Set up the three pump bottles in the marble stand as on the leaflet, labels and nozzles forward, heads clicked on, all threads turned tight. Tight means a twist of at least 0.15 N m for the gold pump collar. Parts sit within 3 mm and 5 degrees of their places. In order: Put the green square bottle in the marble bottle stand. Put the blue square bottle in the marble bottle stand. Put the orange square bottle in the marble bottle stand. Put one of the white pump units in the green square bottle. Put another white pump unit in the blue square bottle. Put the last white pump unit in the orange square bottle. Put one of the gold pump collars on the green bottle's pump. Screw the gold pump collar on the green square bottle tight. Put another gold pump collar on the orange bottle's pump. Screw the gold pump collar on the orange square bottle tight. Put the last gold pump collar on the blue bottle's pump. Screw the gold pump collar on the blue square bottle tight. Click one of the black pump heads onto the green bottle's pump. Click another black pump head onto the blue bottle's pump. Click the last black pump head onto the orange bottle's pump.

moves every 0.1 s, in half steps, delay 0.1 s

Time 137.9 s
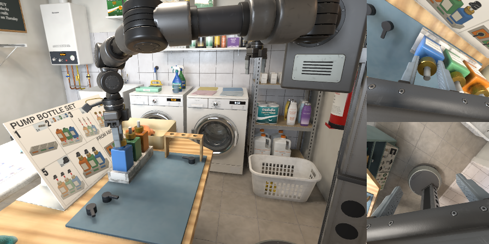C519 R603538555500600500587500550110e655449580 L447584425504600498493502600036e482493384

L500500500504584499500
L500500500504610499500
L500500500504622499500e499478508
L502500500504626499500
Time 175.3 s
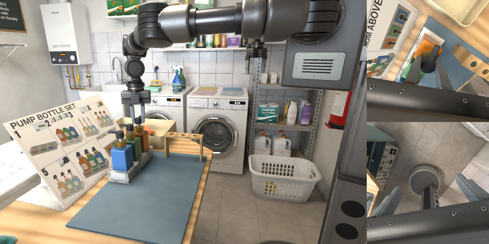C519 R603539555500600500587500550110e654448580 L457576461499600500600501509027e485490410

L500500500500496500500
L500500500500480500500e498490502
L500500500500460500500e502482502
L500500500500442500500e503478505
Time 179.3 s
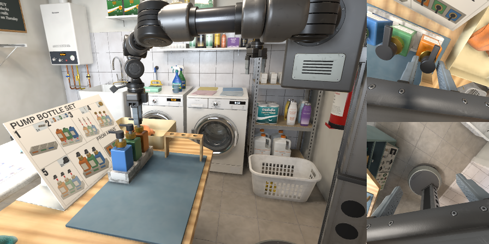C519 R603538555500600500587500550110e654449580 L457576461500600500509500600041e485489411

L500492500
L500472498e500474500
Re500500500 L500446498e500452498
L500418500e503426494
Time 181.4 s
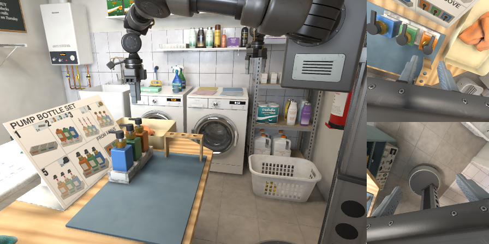C519 R603538555500600500587500550110e655449580 L457554461500600500509500600041e487470410

done
